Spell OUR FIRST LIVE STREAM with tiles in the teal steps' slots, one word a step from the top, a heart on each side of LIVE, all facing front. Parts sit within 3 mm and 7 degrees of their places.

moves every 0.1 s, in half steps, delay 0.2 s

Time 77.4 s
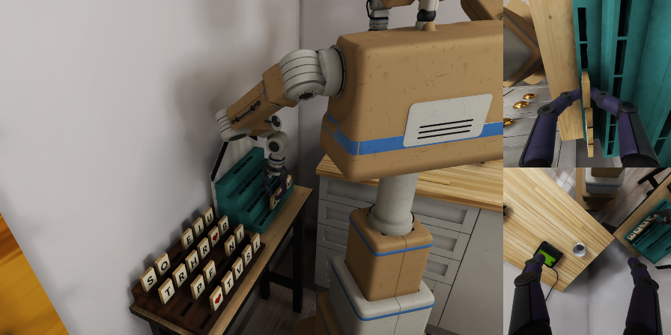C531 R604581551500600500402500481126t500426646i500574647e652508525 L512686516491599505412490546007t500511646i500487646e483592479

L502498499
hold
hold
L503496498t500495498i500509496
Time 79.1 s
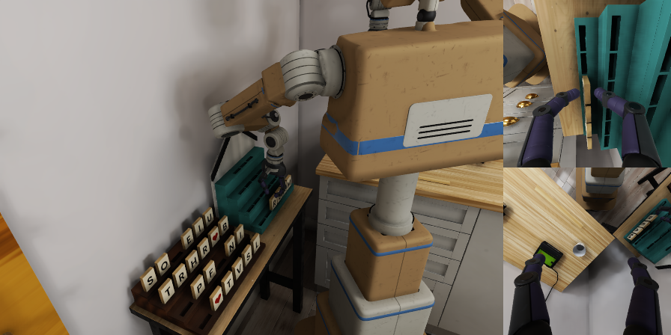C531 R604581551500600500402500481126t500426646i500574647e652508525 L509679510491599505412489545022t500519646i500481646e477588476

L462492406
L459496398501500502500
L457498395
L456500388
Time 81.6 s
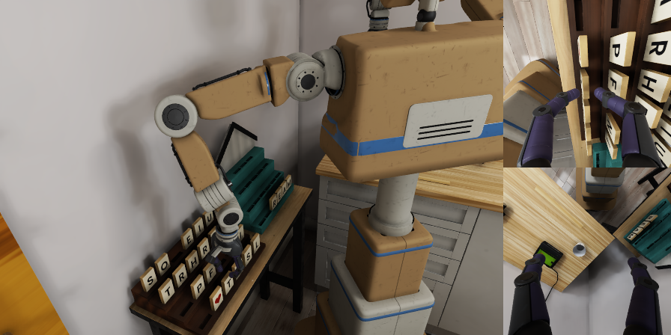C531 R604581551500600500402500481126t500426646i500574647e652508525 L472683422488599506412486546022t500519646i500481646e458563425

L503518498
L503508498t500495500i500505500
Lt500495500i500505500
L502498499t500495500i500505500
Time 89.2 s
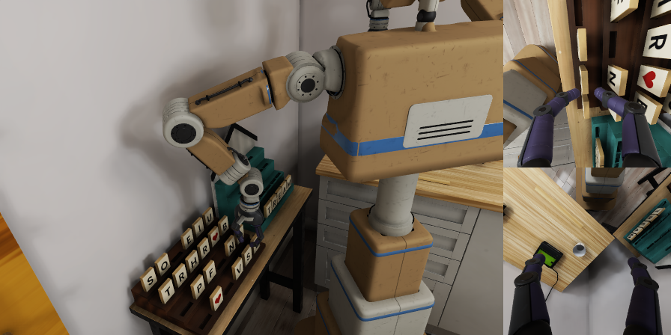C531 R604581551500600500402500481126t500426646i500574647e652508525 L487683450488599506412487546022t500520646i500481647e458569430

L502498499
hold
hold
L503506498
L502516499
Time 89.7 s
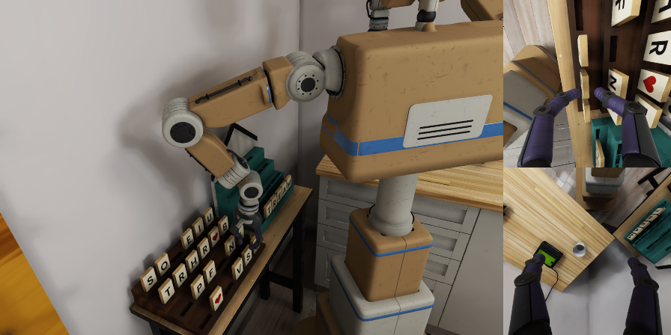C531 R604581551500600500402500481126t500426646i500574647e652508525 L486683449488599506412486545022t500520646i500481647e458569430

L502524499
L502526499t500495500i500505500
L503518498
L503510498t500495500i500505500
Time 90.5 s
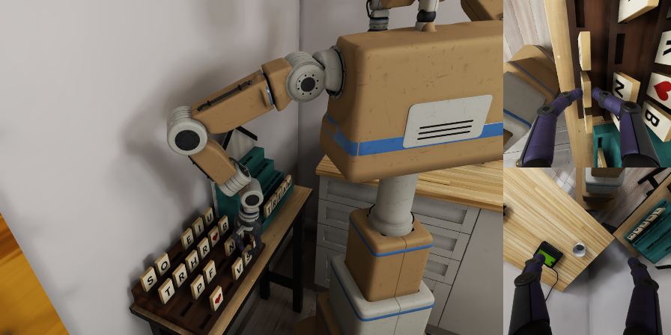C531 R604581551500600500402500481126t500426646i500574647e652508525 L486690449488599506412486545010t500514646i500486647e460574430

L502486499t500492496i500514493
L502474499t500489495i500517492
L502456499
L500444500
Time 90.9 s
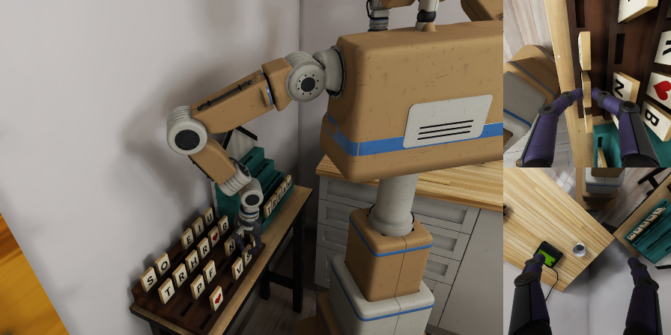C531 R604581551500600500402500481126t500426646i500574647e652508525 L486689449488599506412487545008t500512646i500488647e460574430

L490444504
L480450510
L482462521
L490472532
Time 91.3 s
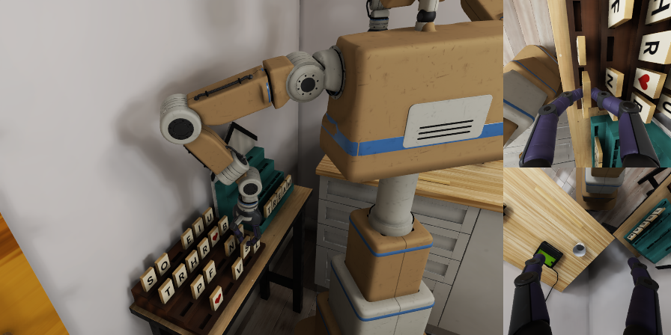C531 R604581551500600500402500481126t500426646i500574647e652508525 L485679449488599507412486545007t500512646i500488646e457565430

L504482545
L514490553
L527498561
L535504568499500498500
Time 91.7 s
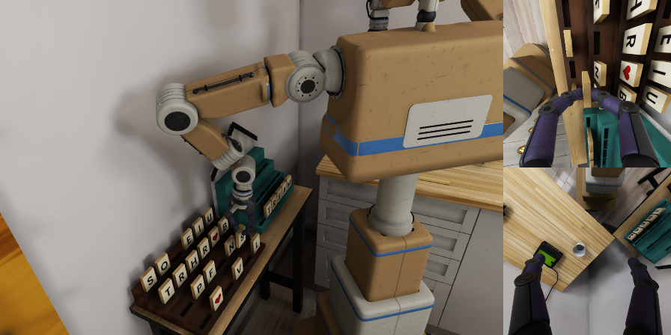C531 R604581551500600500402500481126t500426646i500574647e652508525 L483673456488599507412487545007t500512646i500488646e456561431

L539510573e518564559
L541514576
L540518574498500501500
L541520573
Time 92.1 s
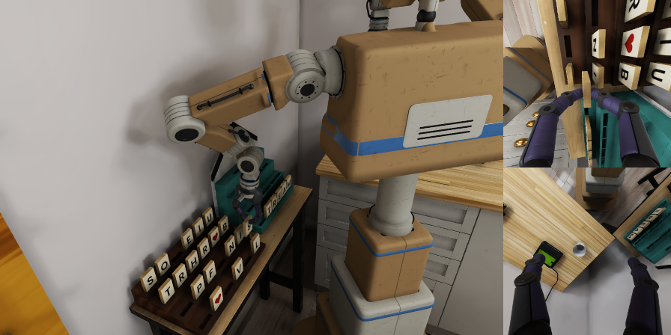C531 R604581551500600500402500481126t500426646i500574647e652508525 L489674470489599506412488545007t500512646i500488646e458572439

L539522565
L534520559
L528518548500500500500
L521514537
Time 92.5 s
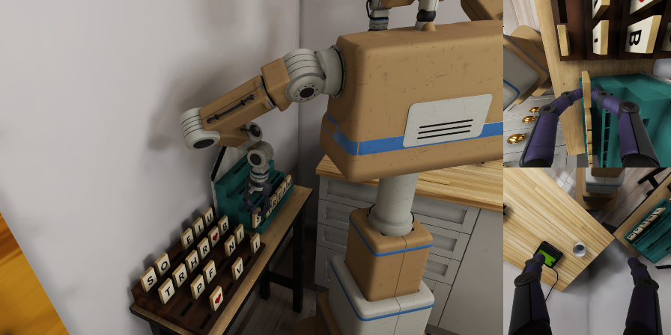C531 R604581551500600500402500481126t500426646i500574647e652508525 L496679485489599506412488546007t500512646i500488646e464584452

L513510520
hold
L503498498
hold
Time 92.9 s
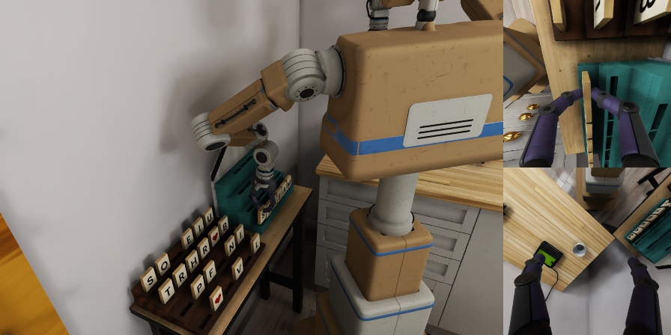C531 R604581551500600500402500481126t500426646i500574647e652508525 L500683493490599505412488546007t500512646i500488646e469589459

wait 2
L502498499
L502500499
L503502498
L503506498
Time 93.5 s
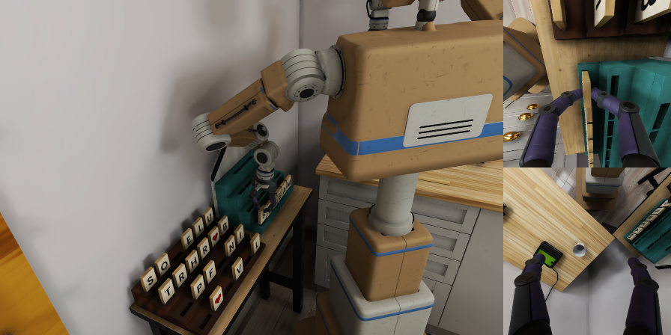C531 R604581551500600500402500481126t500426646i500574647e652508525 L500683493490599506412488546007t500512646i500488646e469589459

L502508499
L502508499
L503508498
L503508498
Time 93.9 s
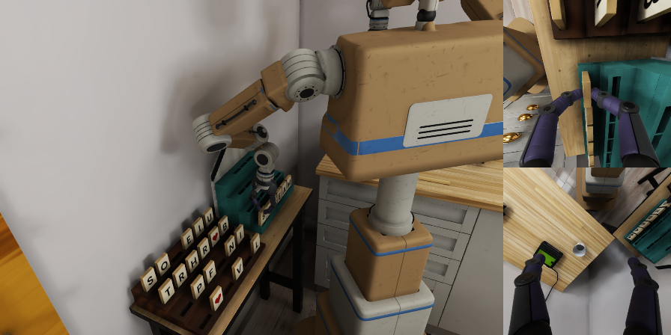C531 R604581551500600500402500481126t500426646i500574647e652508525 L500685493489599505412488546007t500512646i500488646e470590459

L502508499
L502504499
hold
hold
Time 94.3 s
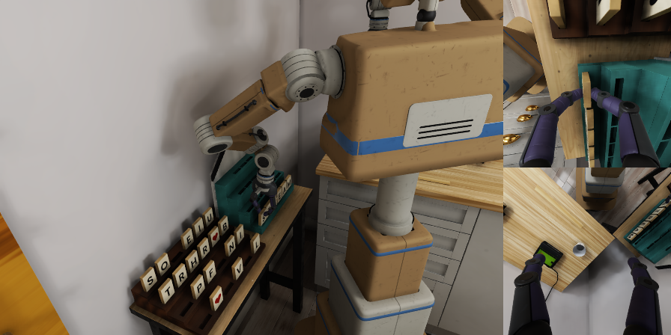C531 R604581551500600500402500481126t500426646i500574647e652508525 L500687493489599505412488546007t500512646i500488646e470591458

Lt500492497i500512495
L502496499t500497499i500504499
Lt500501500i500499500
Lt500503500i500497500
L503494498t500505500i500495500
L503488498t500507500i500494500
L502476499t500504500i500496500
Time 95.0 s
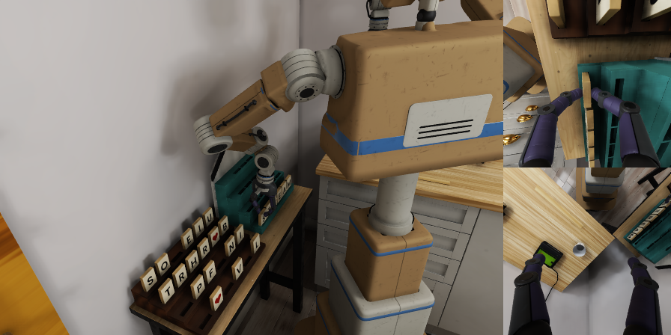C531 R604581551500600500402500481126t500426646i500574647e652508525 L500687493490599506412488546011t500514646i500486647e470591458

L499464498t500502500
L488462489
L473466477
L460472466
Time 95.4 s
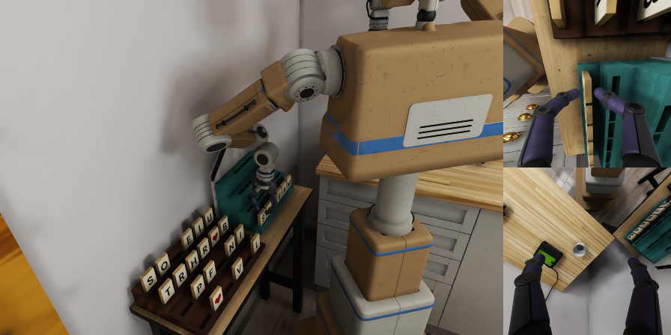C531 R604581551500600500402500481126t500426646i500574647e652508525 L500683493490599506412488546021t500519646i500481647e469589458

L448474459
L438478454
L431480451501500502500
L431484447
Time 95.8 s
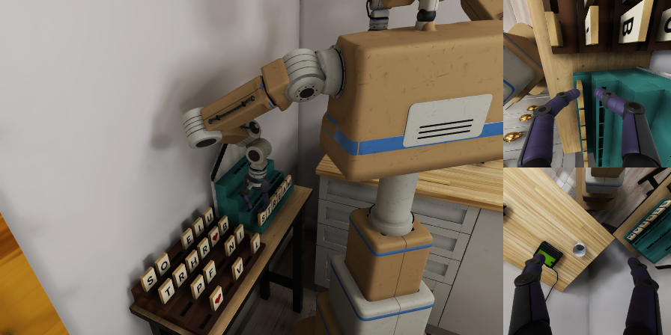C531 R604581551500600500402500481126t500426646i500574647e652508525 L492677487489599506412488546022t500519646i500481647e463582452

L426486443
L425490445
L427490447501500502500
L433492450
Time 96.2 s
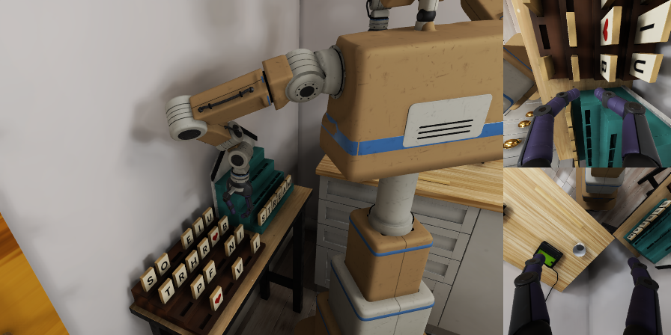C531 R604581551500600500402500481126t500426646i500574647e652508525 L478675477489599506412487546022t500519646i500481647e458569440

L444494455
L453496463
L466496472
L479498482
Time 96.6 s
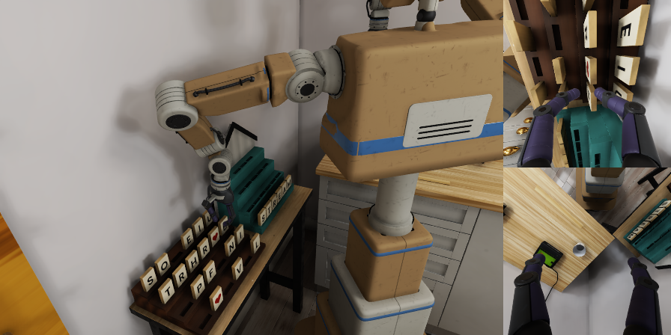C531 R604581551500600500402500481126t500426646i500574647e652508525 L464674467488599506412487546022t500519646i500481647e456559433

hold
L502498499
hold
hold
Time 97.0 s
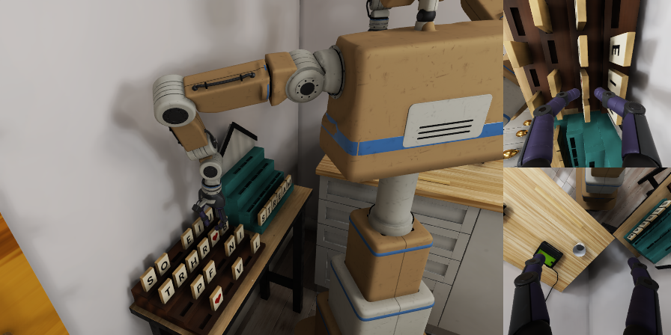C531 R604581551500600500402500481126t500426646i500574647e652508525 L459674463488599506412487546022t500519646i500481647e456556431

L502508499
L502518499
L503524498
L503524498t500496500i500505500
L503518498
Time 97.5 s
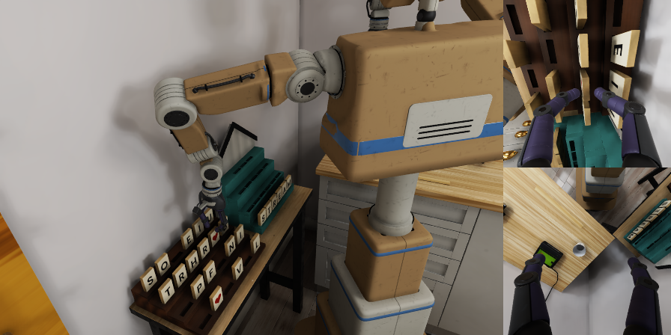C531 R604581551500600500402500481126t500426646i500574647e652508525 L459677463488599506412487545022t500519646i500481647e456558431

L502508496t500496500i500505500
L502502496t500496500i500506500
Lt500496500i500505500
Lt500498500i500503500
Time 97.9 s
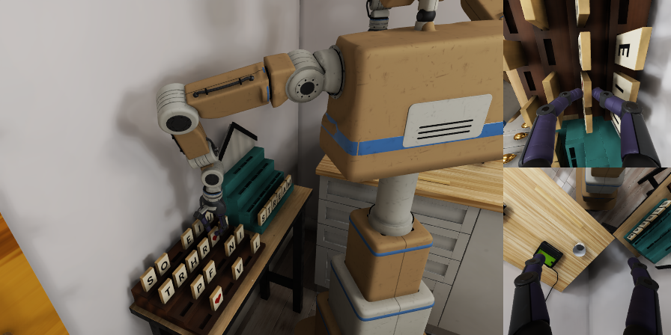C531 R604581551500600500402500481126t500426646i500574647e652508525 L459680463488599506412487545012t500515646i500486647e456562432

L502494499t500497498i500506497
L502486499t500493496i500512494
L502474499t500489495i500516492
L502456499
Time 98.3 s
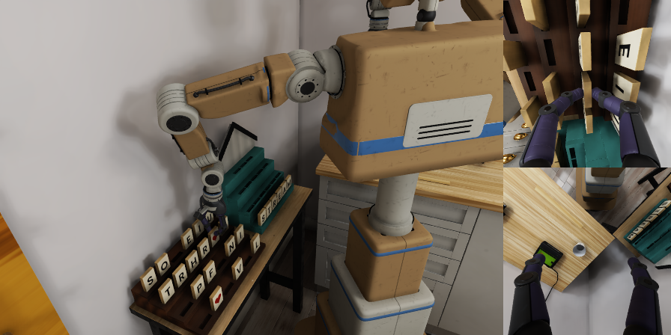C531 R604581551500600500402500481126t500426646i500574647e652508525 L459680463488599506412487546009t500514646i500489647e456562432

L502442499
L503434498
L505434497
L512440504
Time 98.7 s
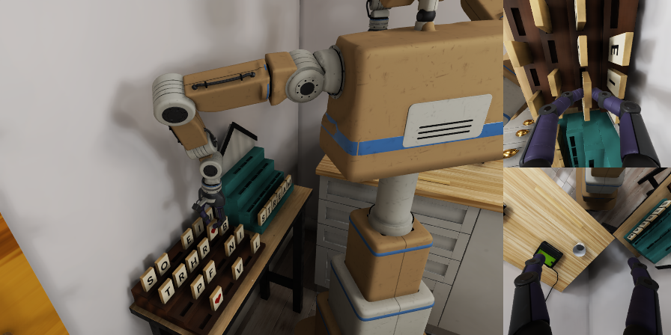C531 R604581551500600500402500481126t500426646i500574647e652508525 L459671463488599506412486545007t500513645i500489646e456555431

L520448516
L531456530
L538464542
L547472556
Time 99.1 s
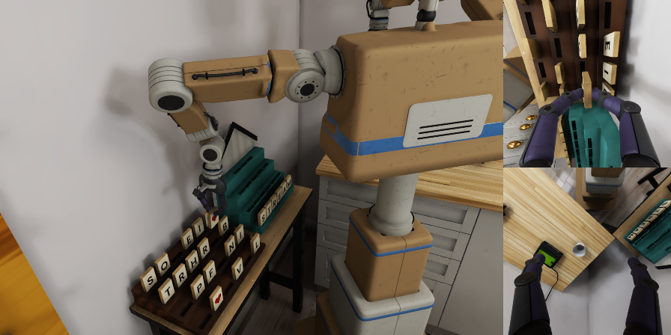C531 R604581551500600500402500481126t500426646i500574647e652508525 L461660465488599506412486545007t500513645i500489646e456547429

L550480565
L558484577
L562490584
L564496587e518582597
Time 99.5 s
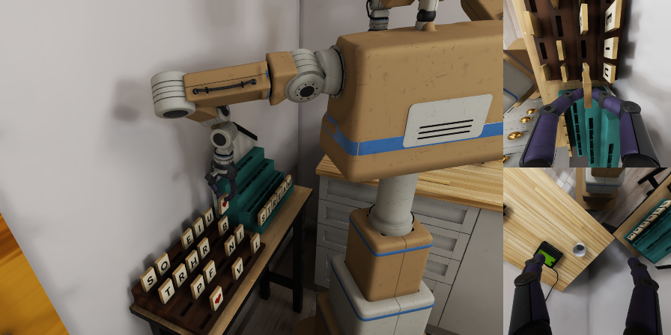C531 R604581551500600500402500481126t500426646i500574647e652508525 L470655477488599506412486545007t500513645i500489646e455553433

L570502593e526562616
L570504596500500500500e535540624
L570508596e542520623
L568510594497500499500e549508620
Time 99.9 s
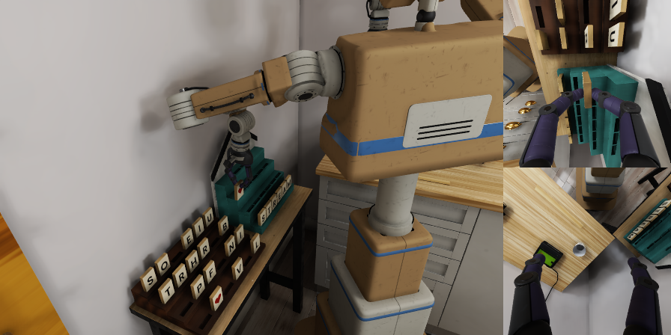C531 R604581551500600500402500481126t500426646i500574647e652508525 L483655496489599507412487545007t500513645i500489646e458569451

L568512597e557498618
L568516597500500500500e565490611
L567518595e572482603
L565520592e580484594
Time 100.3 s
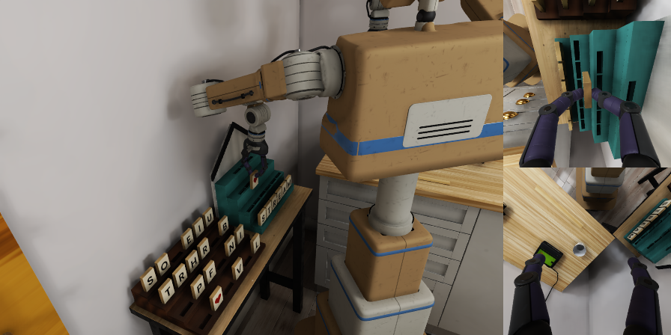C531 R604581551500600500402500481126t500426646i500574647e652508525 L496658516489599505412488546007t500513645i500489646e468572475

L560520588e583490580
L556522585e586500566
L553522580
L547522567
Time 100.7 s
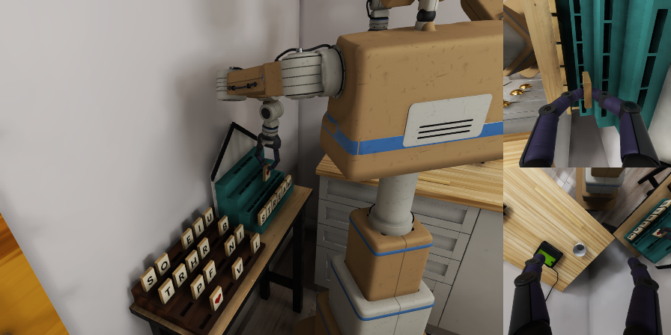C531 R604581551500600500402500481126t500426646i500574647e652508525 L508663536489599505412488546007t500513645i500489646e483569495

L542522559
L533520545
L525516532
L514510515
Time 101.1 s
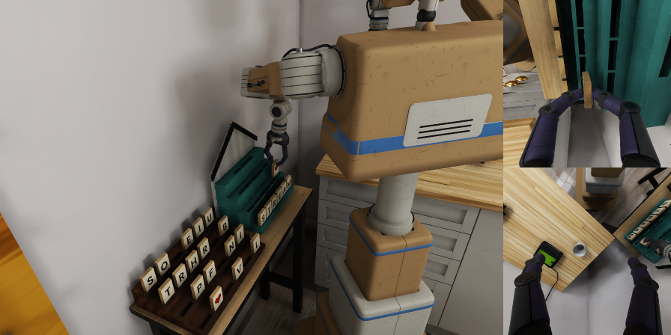C531 R604581551500600500402500481126t500426646i500574647e652508525 L516668551489599505412488546007t500513645i500489646e501571505

hold
L501500494
L501498494
hold
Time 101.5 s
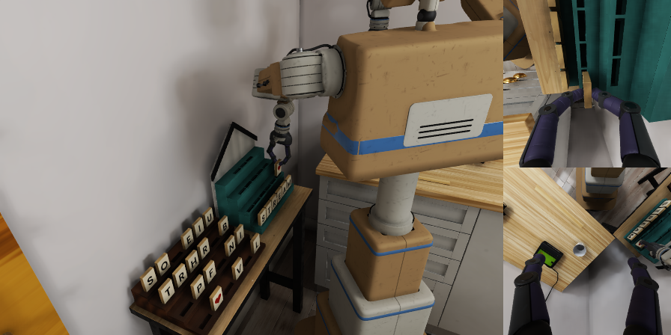C531 R604581551500600500402500481126t500426646i500574647e652508525 L519670554489599505412488546007t500513645i500489646e510573507

hold
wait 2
L500496493
L499496491
hold
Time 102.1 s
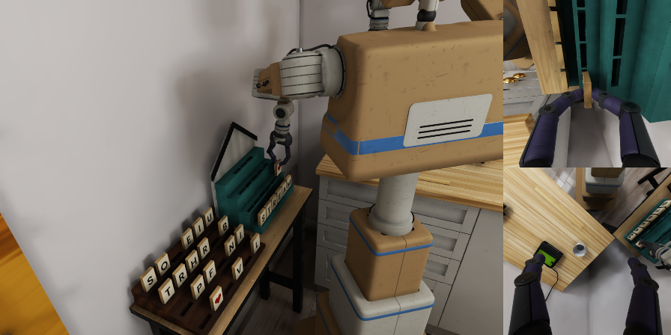C531 R604581551500600500402500481126t500426646i500574647e652508525 L519671554489599506412488546007t500513645i500489646e510573507

hold
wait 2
L502498496
L502502496498502501500
L502506496
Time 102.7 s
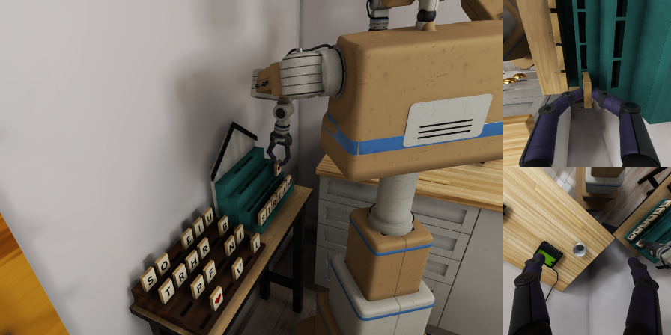C531 R604581551500600500402500481126t500426646i500574647e652508525 L519671554489599505412488546007t500513645i500489646e509573507

L502506496
L502508496
L502508496
L502508496
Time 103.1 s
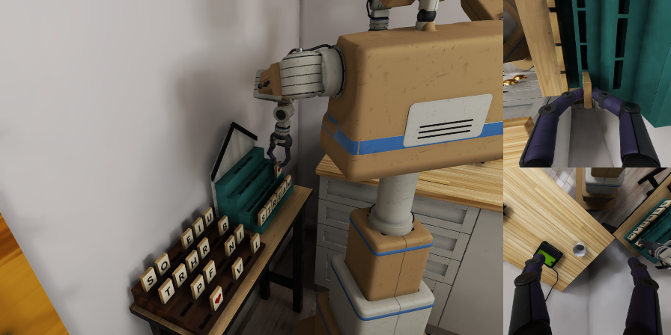C531 R604581551500600500402500481126t500426646i500574647e652508525 L519672554489599505412488546007t500513645i500489646e511574507

L500506496
hold
hold
hold
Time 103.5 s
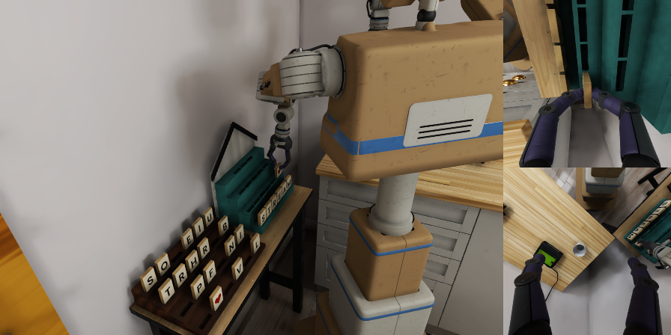C531 R604581551500600500402500481126t500426646i500574647e652508525 L519675554489599505412488546007t500513645i500489646e513576507

Lt500495498i500508497
Lt500499500i500501500
Lt500502500i500498500
L501494494t500504500i500496500
L501492494t500505500i500496500
L502486496t500503500i500495500
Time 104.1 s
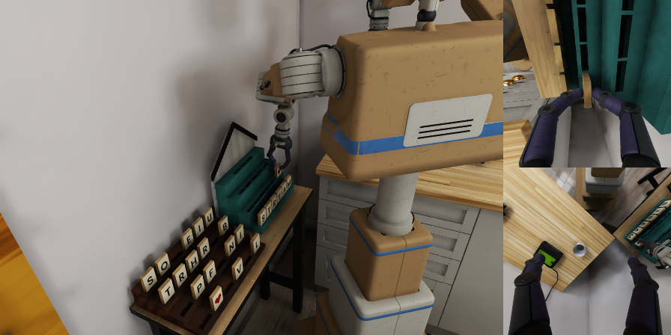C531 R604581551500600500402500481126t500426646i500574647e652508525 L519675554489599505412488546011t500515645i500487647e513576507

L502476496
L500464493t500501500i500497500
L490462480
L480466465
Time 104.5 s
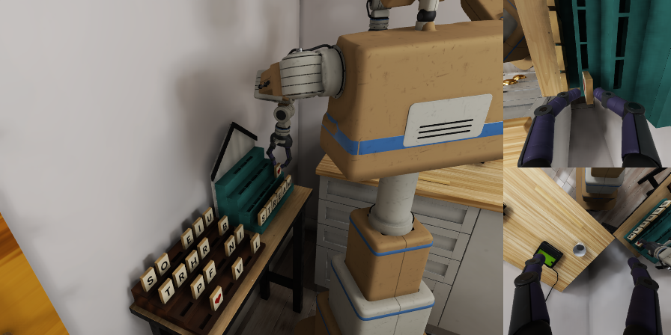C531 R604581551500600500402500481126t500426646i500574647e652508525 L519672554489599505412488546019t500518645i500482647e511574507

L471470450
L463474441
L454478427
L449482419
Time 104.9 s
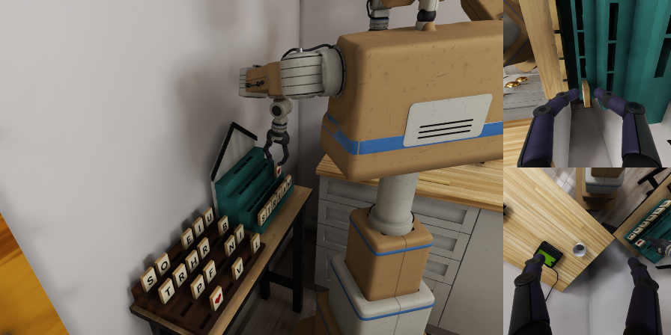C531 R604581551500600500402500481126t500426646i500574647e652508525 L514665547489599505412487546021t500519645i500481647e499571504

L444486410
L439488406
L436490401
L434494402500498500500
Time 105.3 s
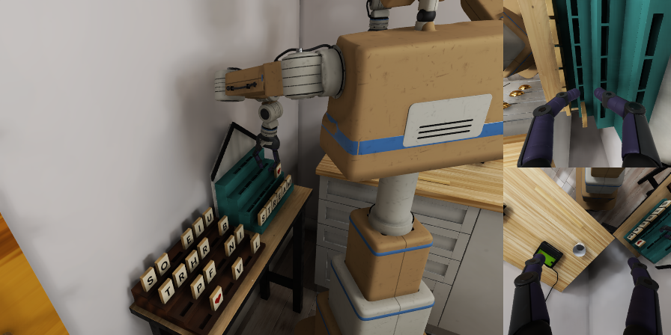C531 R604581551500600500402500481126t500426646i500574647e652508525 L504662530489599506412487546021t500519645i500481647e482569494

L431496402
L431498402
L432500406
L427502406
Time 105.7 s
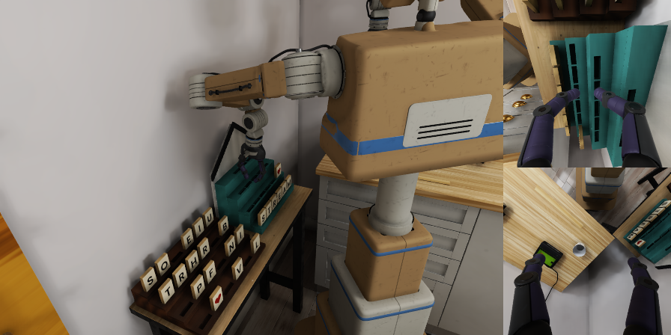C531 R604581551500600500402500481126t500426646i500574647e652508525 L490662511489599506412487546021t500519645i500481647e466567476

L426504409
L422506410
L421506412501500502500
L420508413
